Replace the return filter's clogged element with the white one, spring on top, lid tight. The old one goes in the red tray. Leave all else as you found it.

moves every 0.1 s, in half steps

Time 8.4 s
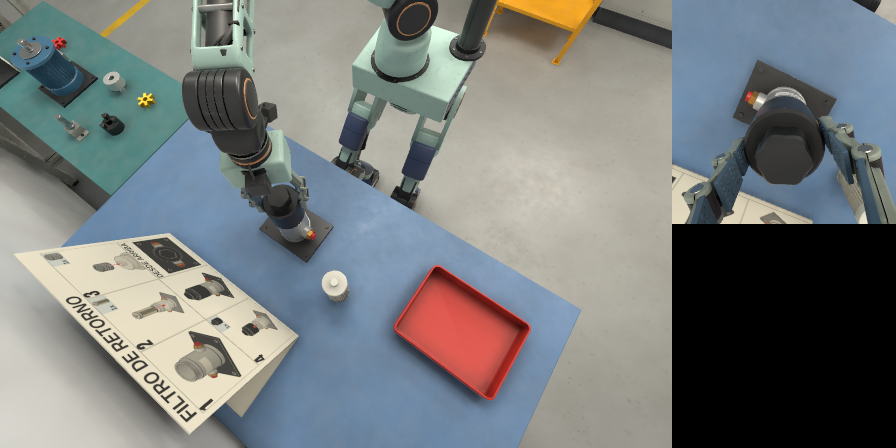C569 R466640316501600501598499520074e472556402

R503502493497382499500
R503502493497380499500
R503502493497380499500e463542502
R505502492499382498500
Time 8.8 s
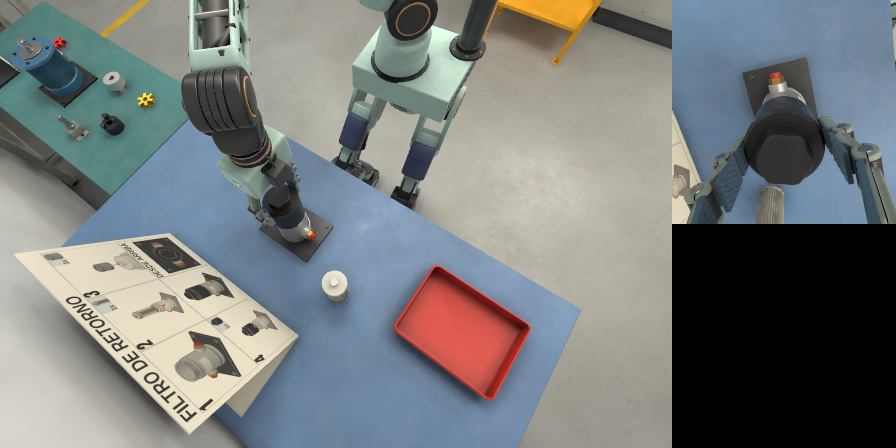C569 R466640316501600501556499583074e465564403

R506502494499380498500e468544499
R506502494499388498500e471542499
R504502495499430498500e483528499
hold
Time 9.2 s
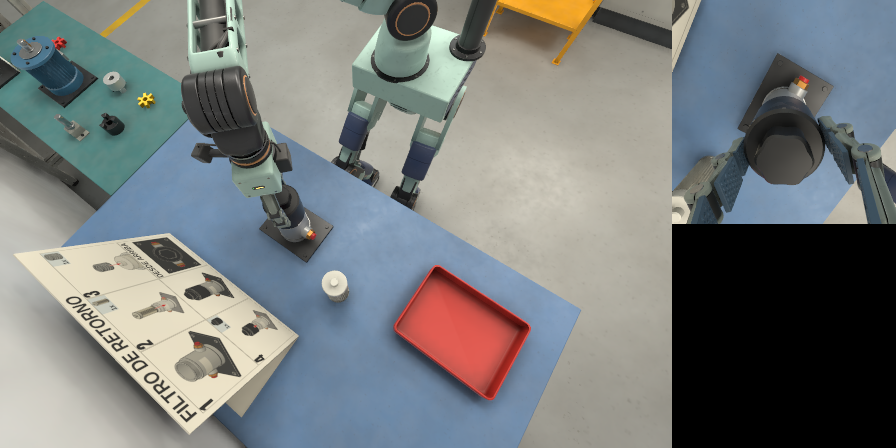C569 R466640316500600500483500599074e459572403

hold
hold
R500500500500500500500
hold
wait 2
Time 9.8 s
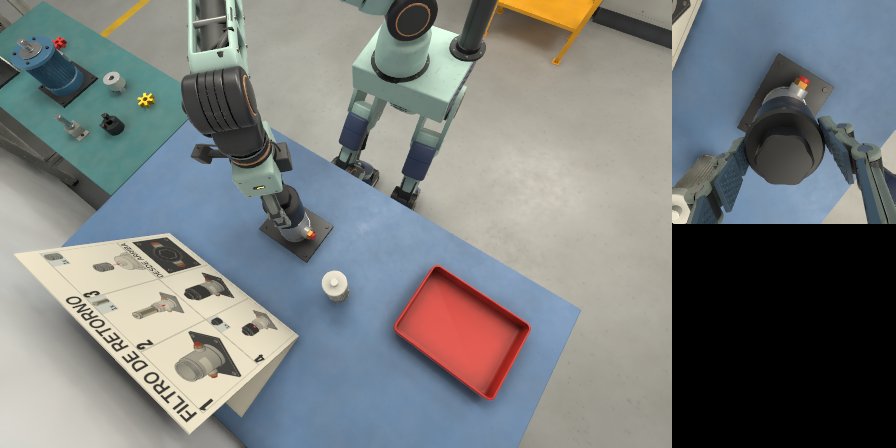C569 R466640316500600500483500598074e459572403

R502500499500500500511
hold
R500500500
hold
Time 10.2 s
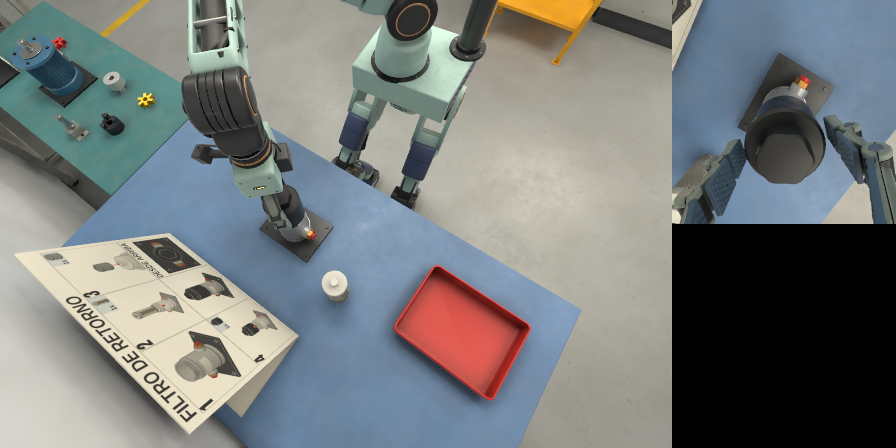C569 R466640316500600500483500598085e459572403

R500502500500518500500
R502502499499562498500
R504500500499600498500e521468503
R501500502500614500500
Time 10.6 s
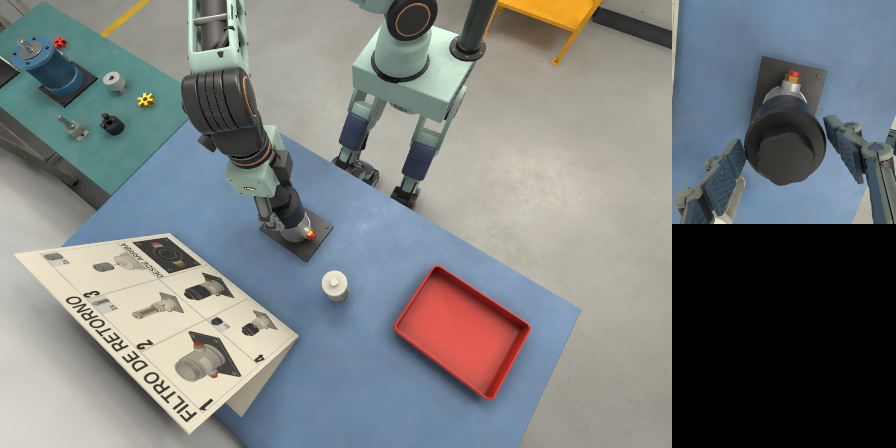C569 R466641316501600500514500599085e462568403

R498500501500614500500e528464499
R498500501500614500500
R499500503500614500500
R501498502500614500500e533466496
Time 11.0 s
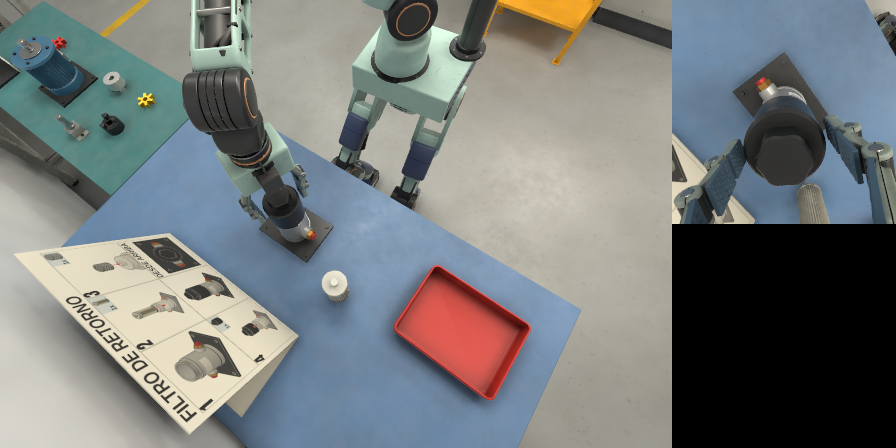C569 R466641316501600500589499545085e469559403

R500498500499616498500
R500500500499614498500
R500500500500614500500e536470489
R502500499500614500500
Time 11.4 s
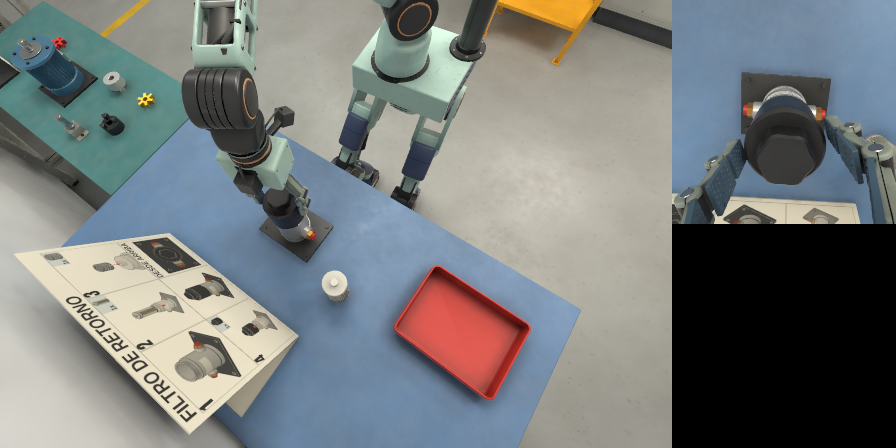C569 R466641316501600500596499471085e477552401

R500500500500614500500
R500498500500614500500e535478488
R500500500500616500500
R500500500499614498500
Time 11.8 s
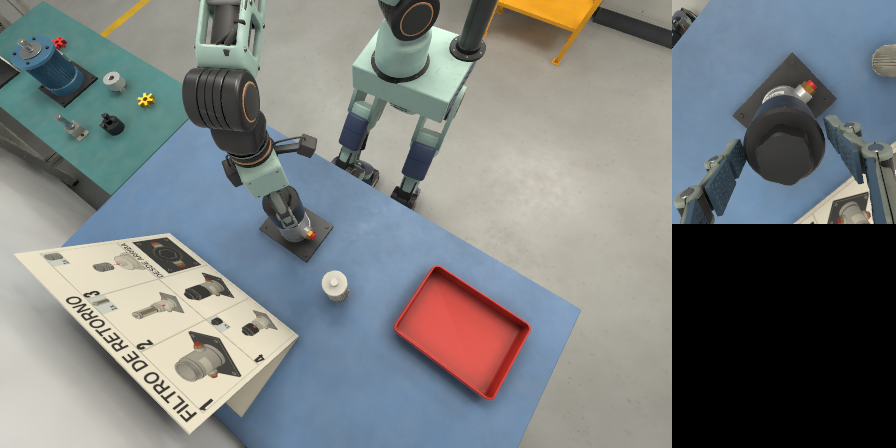C569 R467641316501600500540500409085e485547398

R502498499499614498500e530484488
R500500500500614500500
R500500500500614500500
R502498499500614500500e526488488
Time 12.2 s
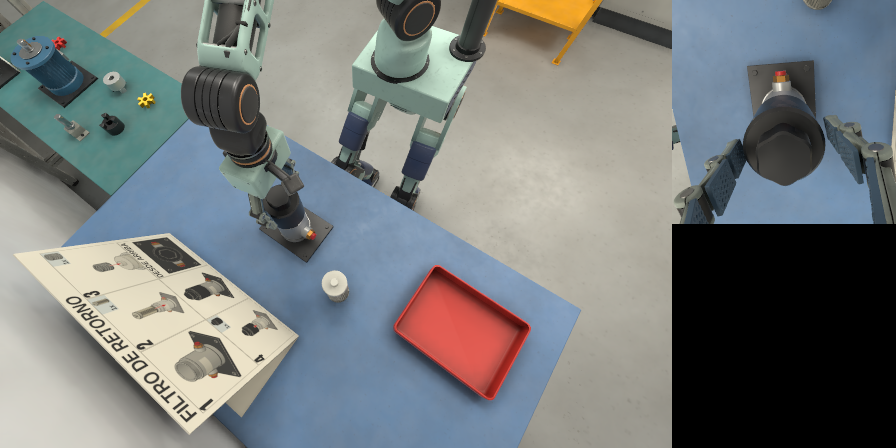C569 R467641316501600500448500415085e492544395

R500500500500614500500
R498502501500614500500
R500500500500598500460
R502498499500554500460
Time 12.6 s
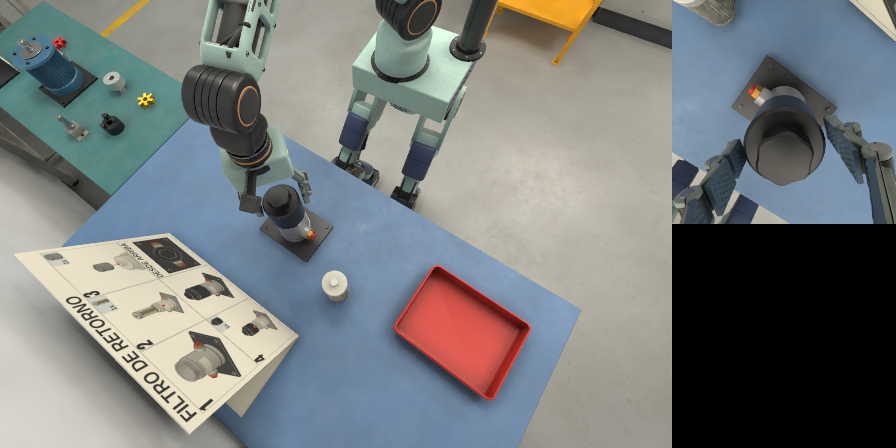C569 R467641316501600500402501480083e497542393

R500500500500516500460
R501500502500500500460
R501500502500498500490
R501500502500498500490
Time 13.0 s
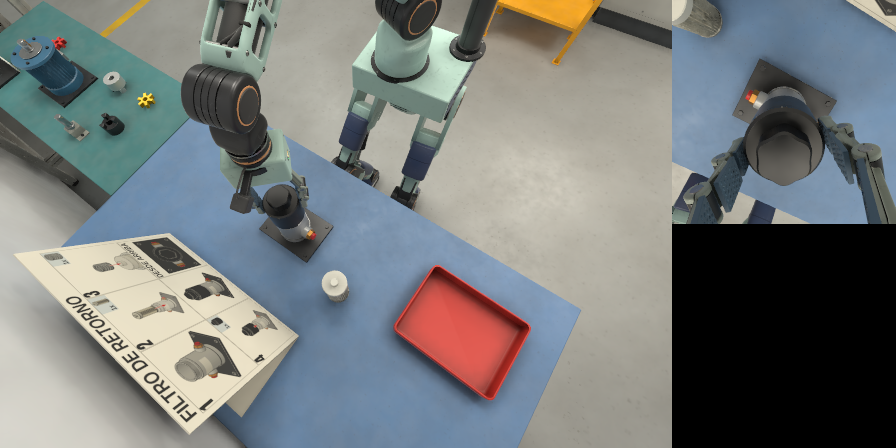C569 R467640316501600500401501487074e498542393

R501500502500480500490e489504505
R501500502500436500500
R501500502500398500500
R501500502501382502500e472510513
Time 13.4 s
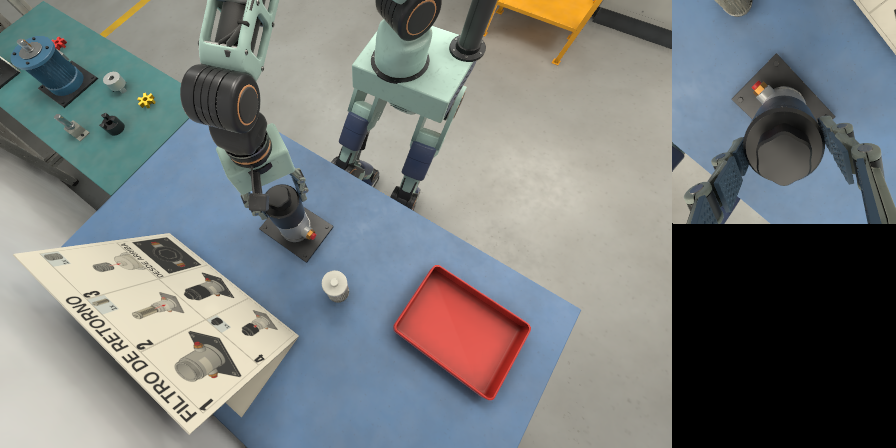C569 R467640316501600500415501448074e495543394

R501500502501380502500
R501500502500378500500
R500502500500380500500e467514516
R500502500500380500500
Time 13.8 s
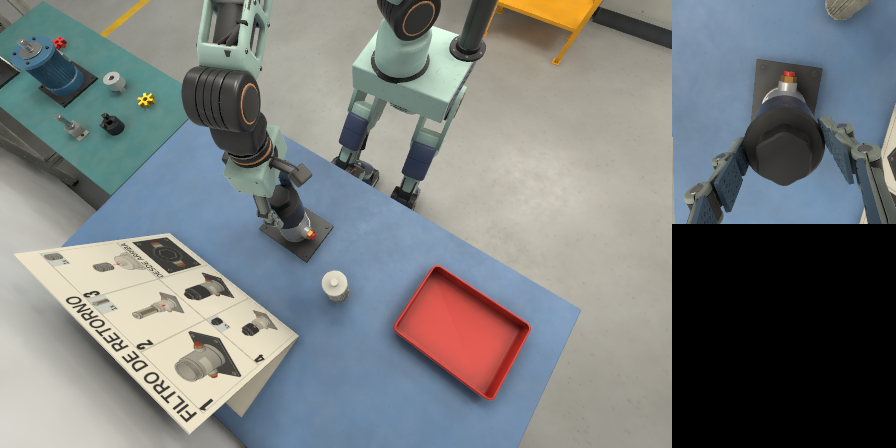C569 R467640316500600500488500401074e488545397

R498502501500382500500
R498502501500382500500e461522517
R498502501500380500500
R498502501500380500500
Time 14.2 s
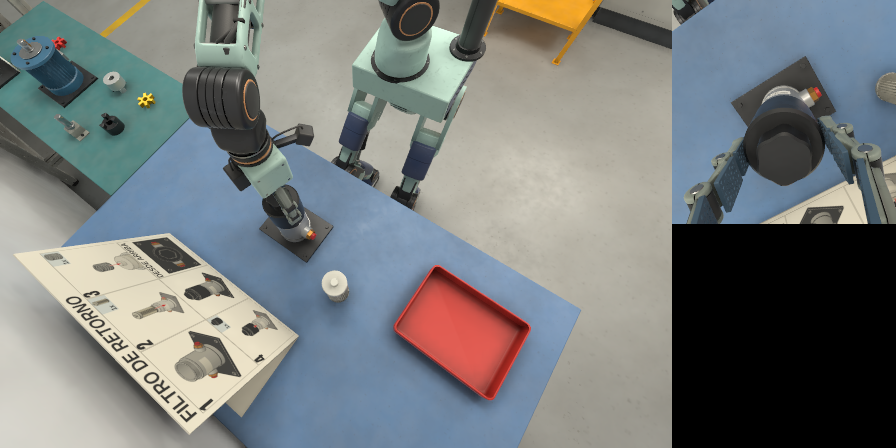C569 R467640316500600500570500429074e481549400

R500502500500382500500e458532512
R500502500500382500500
R500502500500382500500
R500502500500382500500e458538508
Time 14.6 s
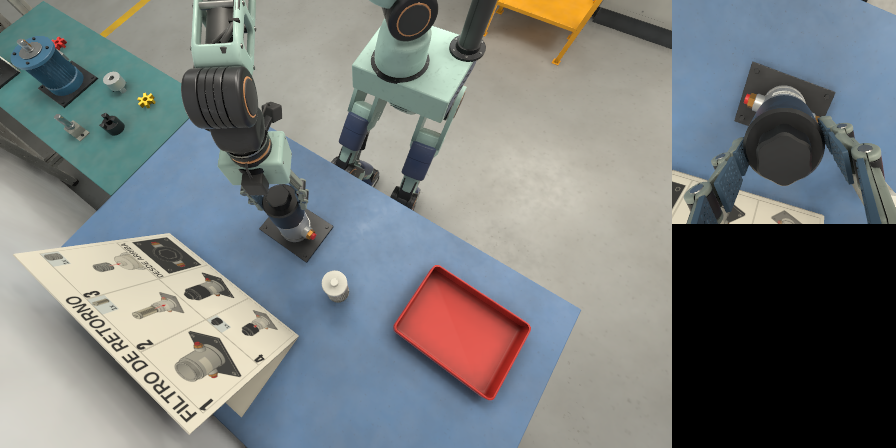C569 R466640316501600500600499510074e473556402

R500502500500382500500
R500502500500382500500e463540505
R500502500500382500500
R500502500498380501500e465544505
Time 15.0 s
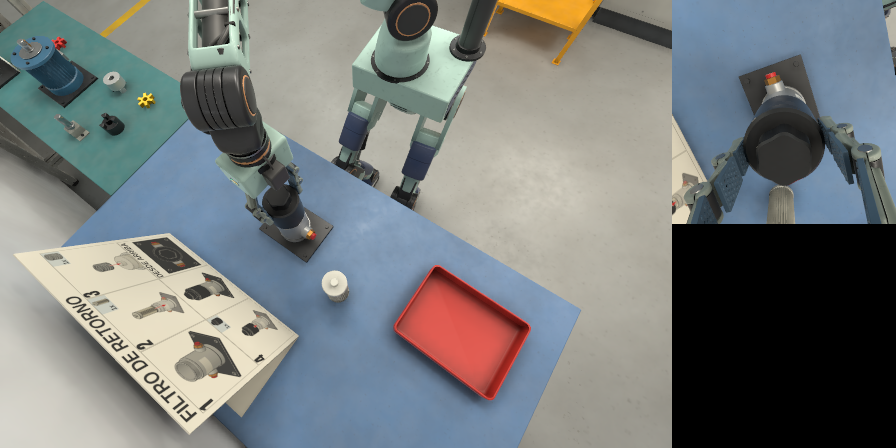C569 R466640316501600500555499584074e465564403

R500502500498382501500
R499502503498382501500e471542502
R499502503498400501500
R499502503499444498500
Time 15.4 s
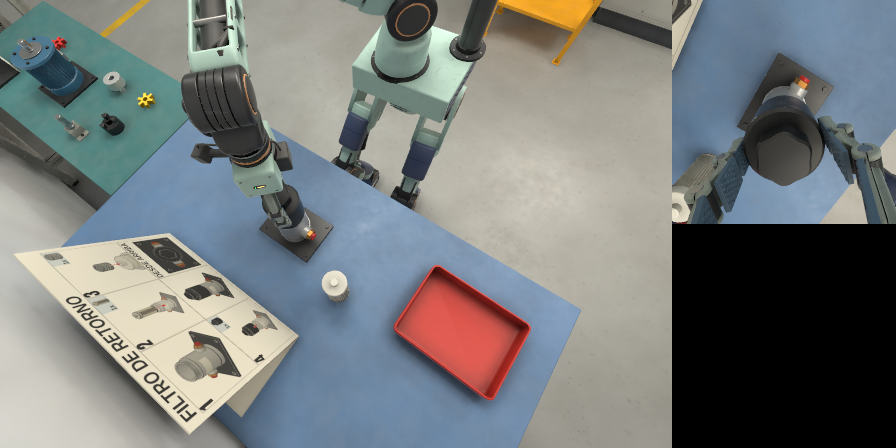C569 R466640316500600500475500597074e459572403

hold
hold
R500500500500500500500
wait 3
R500500500500500500511
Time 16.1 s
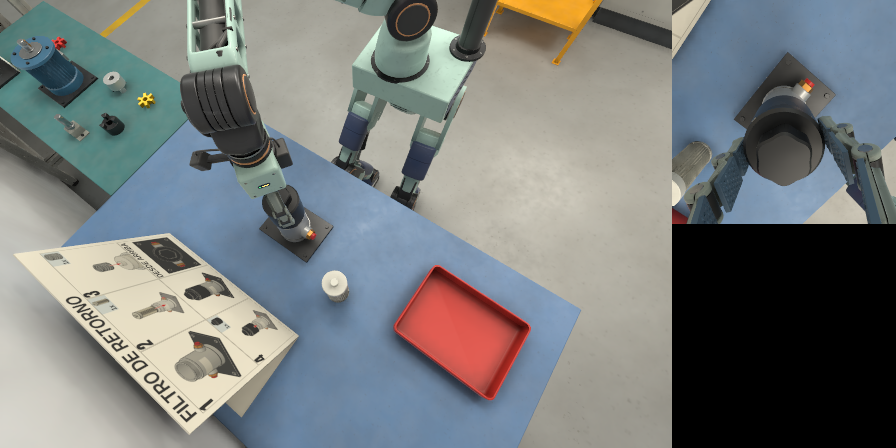C569 R466640316501600501467500594074e459573403

hold
hold
hold
R500500500500502500500
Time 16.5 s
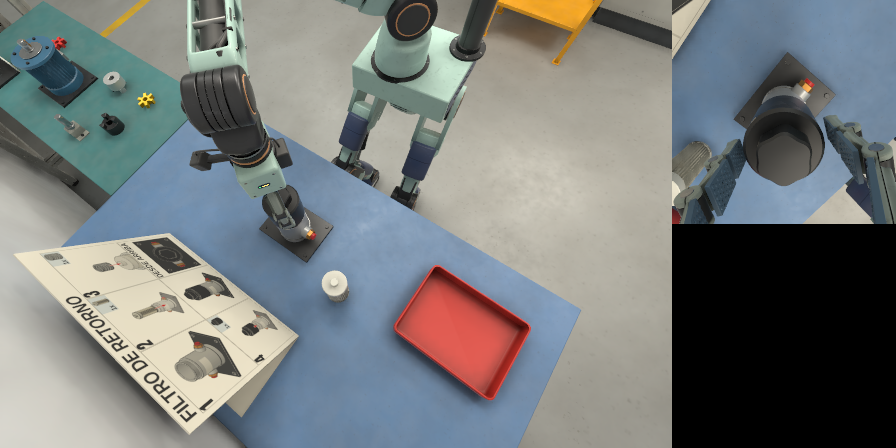C569 R466640316501600501467500594085e459573403

R500500500500532500500
R499502503498578501500
R499502503498606501500e521466508
R500500500499614498500
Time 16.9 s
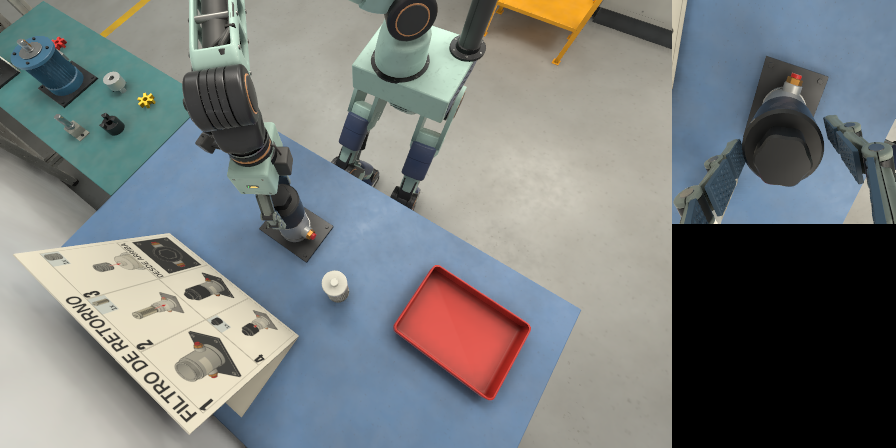C569 R466640316500600500515500599085e462568404

R502500499501614497500
R502498499500614500500e531462497
R500498500500614500500
R498500501500614500500
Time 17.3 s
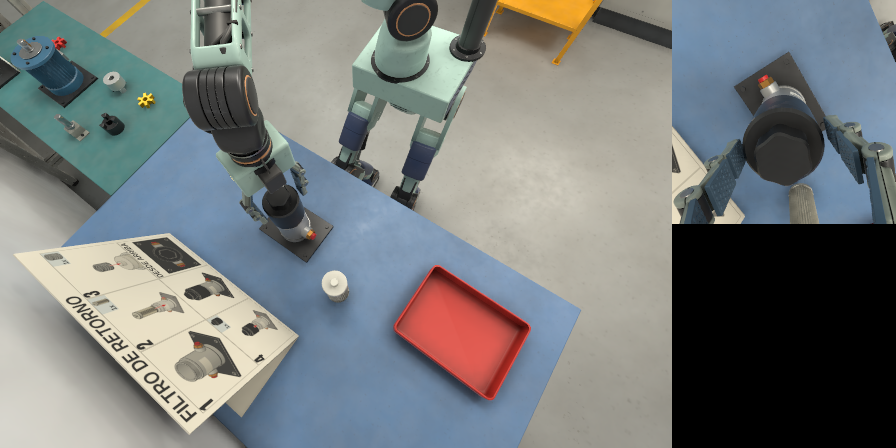C569 R466640316501600500585499553085e469560403

R500500500500614500500e533466493
R502500499500614500500
R500500500499614498500
R500498500499616498500e537472491
